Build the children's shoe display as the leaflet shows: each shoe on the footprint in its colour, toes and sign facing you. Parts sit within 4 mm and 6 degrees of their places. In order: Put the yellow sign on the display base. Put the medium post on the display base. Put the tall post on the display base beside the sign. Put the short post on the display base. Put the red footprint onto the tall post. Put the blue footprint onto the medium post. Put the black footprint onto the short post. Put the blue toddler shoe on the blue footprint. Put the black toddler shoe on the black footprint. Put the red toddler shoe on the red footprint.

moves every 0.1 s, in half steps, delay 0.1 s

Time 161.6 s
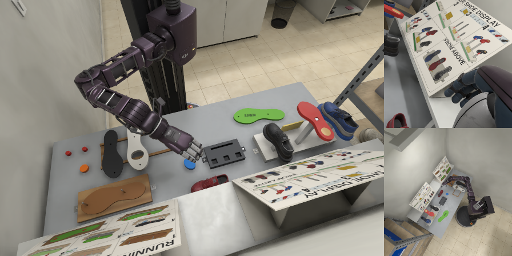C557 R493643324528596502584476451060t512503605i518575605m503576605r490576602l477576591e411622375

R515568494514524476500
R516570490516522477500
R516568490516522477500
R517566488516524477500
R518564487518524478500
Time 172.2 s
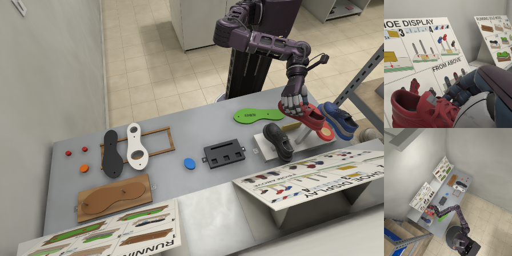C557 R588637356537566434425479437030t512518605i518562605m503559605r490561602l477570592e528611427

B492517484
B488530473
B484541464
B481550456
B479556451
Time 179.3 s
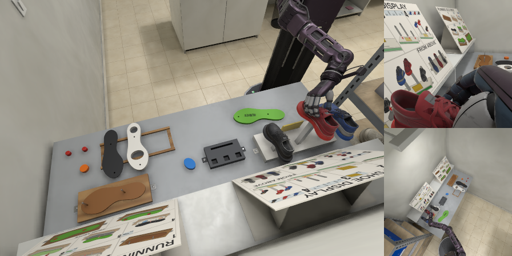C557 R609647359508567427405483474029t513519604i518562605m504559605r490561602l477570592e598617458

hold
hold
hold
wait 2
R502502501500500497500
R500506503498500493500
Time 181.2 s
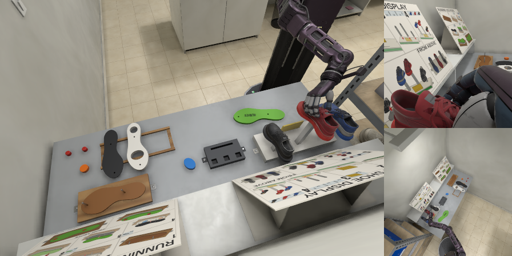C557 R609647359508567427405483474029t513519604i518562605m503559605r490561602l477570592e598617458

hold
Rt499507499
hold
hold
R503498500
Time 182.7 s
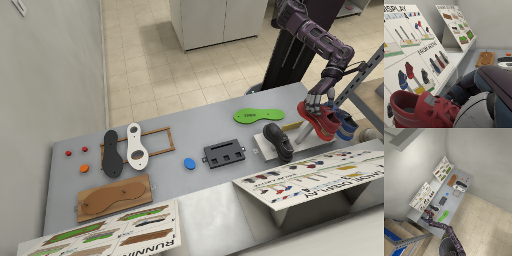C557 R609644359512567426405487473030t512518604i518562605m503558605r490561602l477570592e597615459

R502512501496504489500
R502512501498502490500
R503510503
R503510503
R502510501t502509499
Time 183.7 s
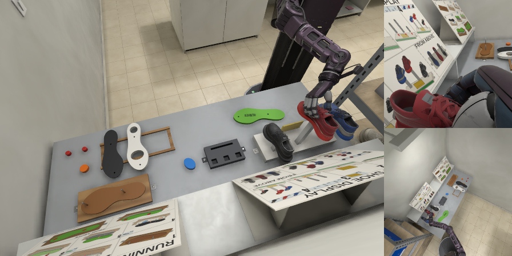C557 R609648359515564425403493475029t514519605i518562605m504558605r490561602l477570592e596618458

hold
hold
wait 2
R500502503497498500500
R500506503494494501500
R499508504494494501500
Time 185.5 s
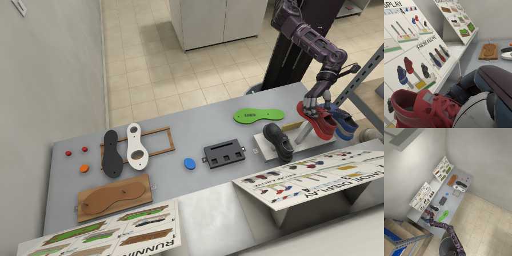C557 R609648359517562424404492472029t513518604i517561605m503558605r490561602l477570592e593618459

hold
hold
R502498501
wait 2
Rt497506499i500498500
Rt499502500i500499500m500499500
Rt500499500i500501500m500501500r500501500l500501500
Rt500497500i500503500m500503500r500503500l500502500
Rt500495500i500505500m500505500r500506500l500503500
Rt500485500i500515500m500516500r500513500l500510498
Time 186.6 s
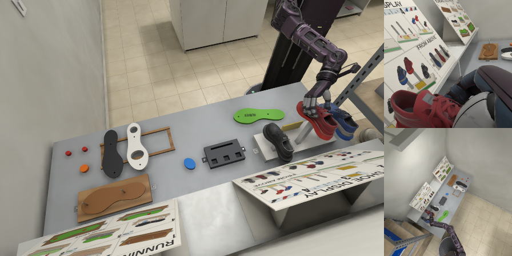C557 R609648359517562424404492472033t513516604i517563605m503560605r490563602l477572592e593618459

Ri500513500l500507498
Rt500491500i500508500r500508500l500502500
hold
Rl500498501
hold
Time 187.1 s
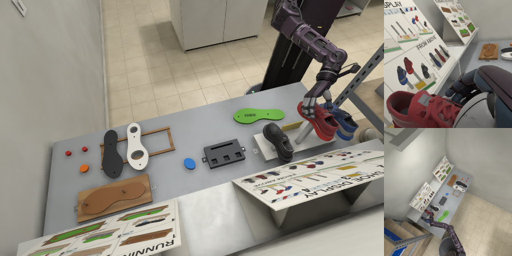C557 R609648359517562424404492472060t513503604i517576605m503575605r490575602l477577591e593618459

hold
hold
hold
Rt500505500i500495500m500495500r500494500l500495501
hold
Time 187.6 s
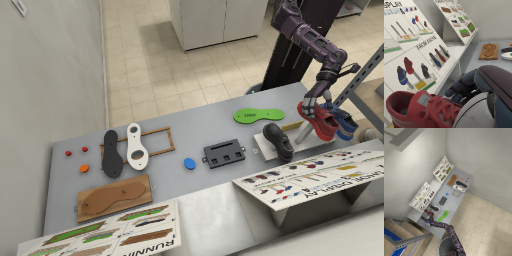C557 R609648359517562424404492472060t513503604i517576605m503575605r490575602l477577591e593618459

Rt500505500i500495500m500495500l500495500
Rt500505500i500495500m500495500r500495500l500496500
Rt500505500i500495500m500495500r500495500l500496500
Rt500505500i500495500m500495500r500495500l500495500
Rt500504500i500495500m500495500r500495500
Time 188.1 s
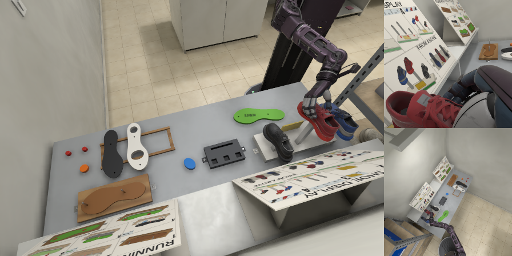C557 R609648359517562424404492472044t513511604i517567605m503567605r490566602l477568592e593618459

Rt500504500i500495500m500495500r500495500l500496500
Rt500499500i500495500m500495500r500495500l500501500
Ri500495500m500495500r500501500
Ri501500500m500495500
Rm500495500r500502500
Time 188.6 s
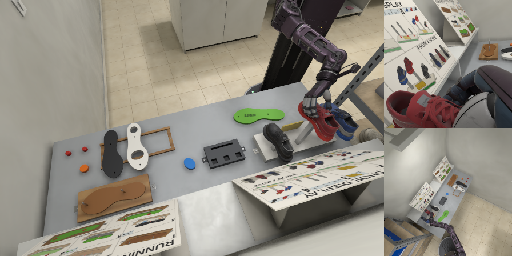C557 R609648359517562424404492472038t513510605i517561605m503559605r490563602l477567592e593618459

Rt500502500i500499500m500499500l500501500
Rt500507499i500496499m500499499
Rt500512499i500494499m500499499r500499500
Rt500511499m500498499
Rt500507500m500497499
Rt500505500m500496499
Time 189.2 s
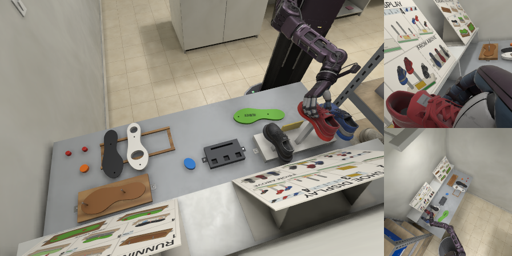C557 R609648359517562424404492472035t513513604i518560605m503559605r490563602l477568592e593618459

hold
Ri500497500
hold
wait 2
R503500500
R504496498
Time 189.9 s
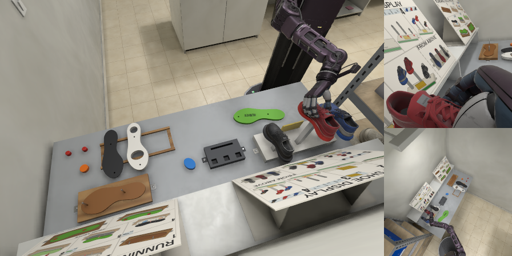C557 R609648359517562424404492472034t513512605i518559605m503558605r490563602l477568592e593618459

R504492501t500507499i500496499m500496499
R502490501
hold
R502496501
hold
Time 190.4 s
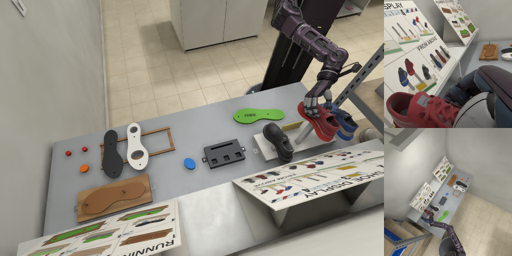C557 R609647359517562424404492472033t512513604i518558605m503558605r490563602l477568592e594618459

hold
R500498503
R497498507496496499500
R494496511493494497500
R495500509494496495500
R499506504
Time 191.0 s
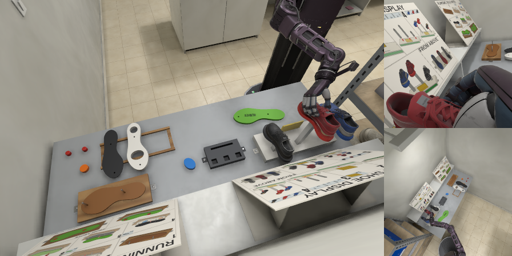C557 R608646360520559422405493470032t512513604i518558605m503558605r490563602l477568592e590618461

R502510501t501508499m500496499
R503510500
R503506503t502509499i500497500m500495499r500499500
R503504503t501509499
R502498501t500509499i500496500
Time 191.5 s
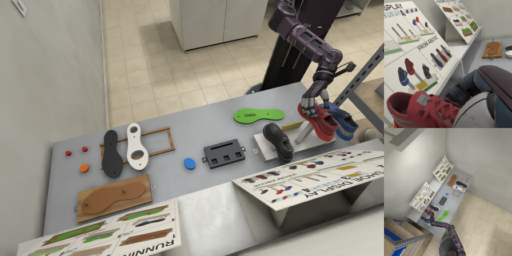C557 R608648360521559422405494470031t514514604i518558605m503558605r490563602l477568592e590619460

Ri500496499m500494498
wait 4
Rt500505500i500498500m500497500
Rt500501500i500499500m500499500
Rt500498500i500502500m500502500r500502500l500502500
Rt500496500i500504500m500504500r500505500
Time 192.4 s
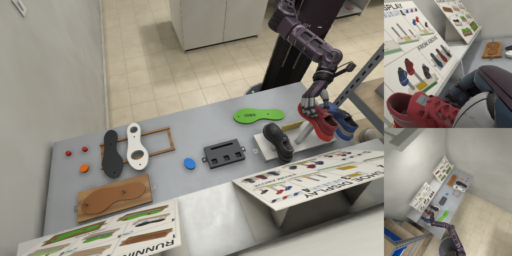C557 R608648360521559422405494470031t513514605i518557605m503557606r490562602l477568592e589619460

Rt500491500i500513500m500510500r500510500l500509499
Rt500486500i500519500m500516500r500512500l500511498
Rt500492500i500514500m500514500l500507499
Rt500497500l500501500
hold
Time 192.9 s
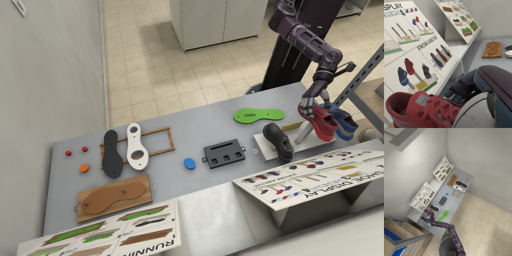C557 R608648360521559422405494470060t513502605i518575605m503574606r490575602l477579590e589619460

hold
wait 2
R501482506
R500464510
R497446513
R494438513
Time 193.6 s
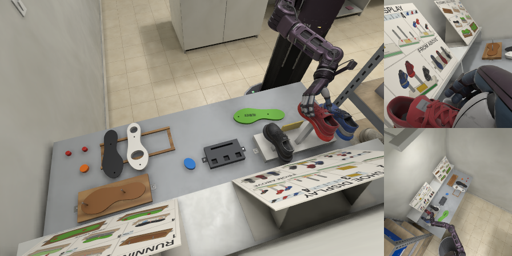C557 R608644361521559422405494470060t513503605i518575605m503575606r490576602l477577591e588616462

R483426512496500502500
R464416510493500502500e478456524
R443414510
R430418510
R423432513503500500500
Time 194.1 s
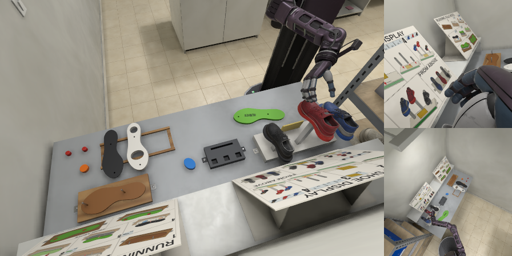C557 R601627363520557420405492470060t513503605i518575605m503575606r490576602l477577591e584608466

R422448511506500499500
R438464509
R461476507
R485486506
R497494503500500500500
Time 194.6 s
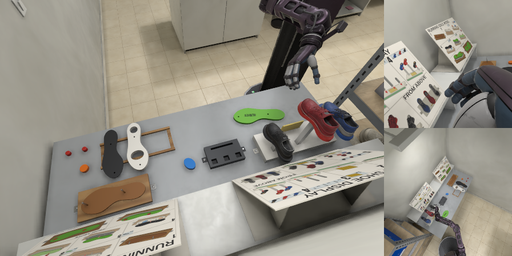C557 R583615366521559422405493470060t513503605i518575605m503575606r490576602l477577591e578605471

hold
hold
hold
hold
hold
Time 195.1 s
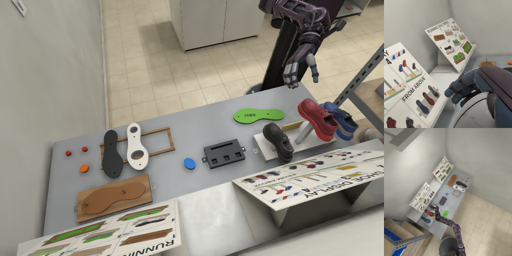C557 R583614366521559422405494470060t513503605i518575605m503575606r490576602l477577591e578605471

hold
hold
hold
hold
hold
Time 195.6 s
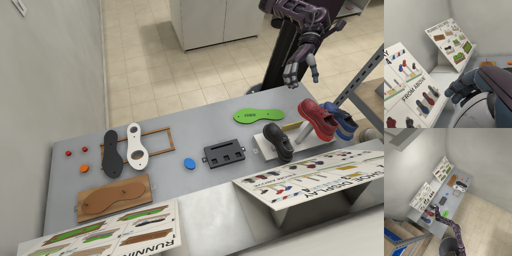C557 R583614366521559422405494470060t513503605i518575605m503575606r490576602l477577591e578605471

done
